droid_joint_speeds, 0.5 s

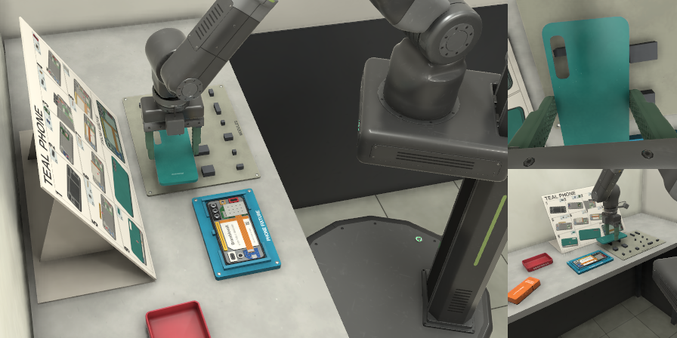R joints -31 52 88 0 40 -80, 525 199 53, 0 0 -100, -94 -35 0, 74. Torso joints 507. Camera 285 1229 1060, 6 -71 -71, -99 -14 6

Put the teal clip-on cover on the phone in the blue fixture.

[-0.44, -0.08, 0.20, 0.01, -0.13, 0.37, 0.35, 0.000]
